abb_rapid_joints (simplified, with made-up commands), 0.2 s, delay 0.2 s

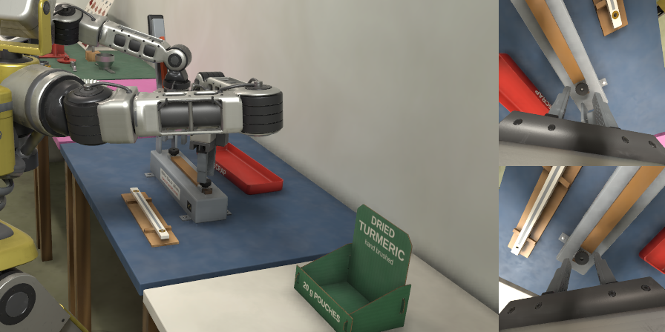R joints 101 56 -102 118 -86 85 -50, 386 -218 102, 0 0 -100, 94 35 -1, 42. L joints 107 2 -113 69 115 -76 83, 491 -22 119, 0 0 -100, -38 93 0, 42. Torso joints 333. Base. Camera -693 -1089 640, 77 54 -35, 59 -80 8
T_ROB_R: MoveAbsJ [100.8,56.0,-101.9,117.7,-85.9,84.9,-49.8], v10, fine, tool0;
T_ROB_R: g_MoveTo 42.0;
T_ROB_L: MoveAbsJ [107.4,1.8,-113.4,68.9,115.2,-76.4,82.5], v10, fine, tool0;
T_ROB_L: g_MoveTo 41.9;
Set_torso [332.7];
Set_base [0.0,0.0,0.0];

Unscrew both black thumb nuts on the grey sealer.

T_ROB_R: MoveAbsJ [98.9,56.2,-103.0,118.0,-88.4,82.7,-42.5], v40, fine, tool0;
T_ROB_L: MoveAbsJ [103.1,1.9,-113.2,68.7,111.3,-74.7,70.1], v100, fine, tool0;
Set_base [-0.3,0.0,0.0];
